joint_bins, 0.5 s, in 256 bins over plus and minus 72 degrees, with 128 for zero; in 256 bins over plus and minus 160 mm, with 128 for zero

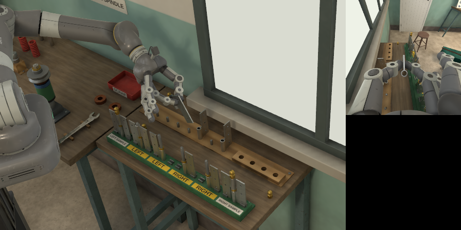R joints -93 84 -70 106 -144 -59 17, 540 130 232, 34 -80 -49, -91 -41 3, 0, tips 0 -13 175, 30 94 177, 0 10 178, -30 95 176. Torso joints 940. Camera 301 -1243 1365, 12 75 -65, 95 -28 -14

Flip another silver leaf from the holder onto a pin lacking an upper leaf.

122 141 130 133 128 136 129 0 128 128 128 128 128 128 128 128 128 128 128 128 136
